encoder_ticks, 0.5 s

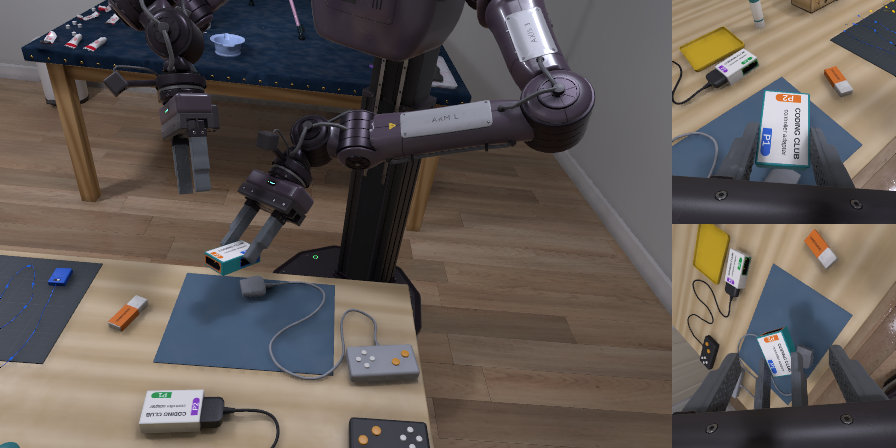R joints 58 14 -48 77 -74 -33 -33, 598 57 180, 31 47 -83, -26 -79 -55, 80. L joints 54 47 -91 108 7 -63 -106, 580 135 95, 83 4 -56, -7 -98 -18, 44. Torso joints 756. Camera 963 543 570, -67 -43 -60, -60 79 11
2707,2202,1501,2929,1206,1676,1672,80,2660,2581,1012,3274,2126,1328,838,44,756

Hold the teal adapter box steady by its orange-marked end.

2762,2119,1475,2785,1188,1681,1678,80,2755,2595,886,3268,2168,1390,664,34,756
